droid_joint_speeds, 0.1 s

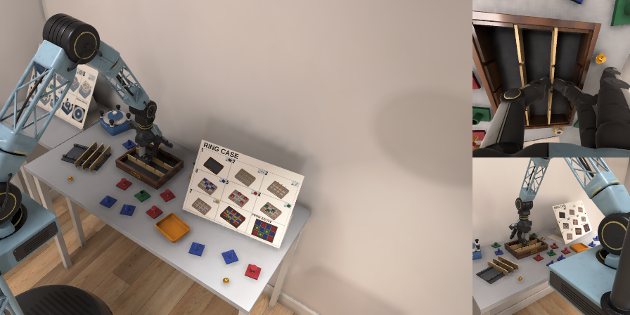R joints 0 41 2 108 -3 24 2, 725 15 843, 11 1 -99, 99 3 11, 0, tips 0 -11 175, 30 103 173, 0 10 177, -30 103 173. Torso joints 507. Camera -209 -905 1987, 67 35 -65, 54 -83 11

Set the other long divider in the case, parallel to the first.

[-0.01, 0.02, 0.00, -0.01, 0.00, 0.00, 0.01, 1.00, 0.000, 0.000, 0.000, 0.000, 0.000, 0.000, 0.000, 0.000, 0.000, 0.000, 0.000, 0.000, 0.000]
